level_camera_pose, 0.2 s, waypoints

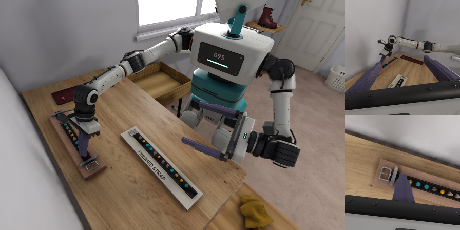R -319 628 420, -20 95 -25, -79 0 62, 0. L 101 390 391, -88 7 46, 42 -33 85, 128. Base. Camera 692, 5 68 73, 100 -8 0
R420657355480595475421500562000 L525598348412507546542467585128 B500500500

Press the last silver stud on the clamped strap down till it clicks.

R420654355480595475421500562000 L525597348
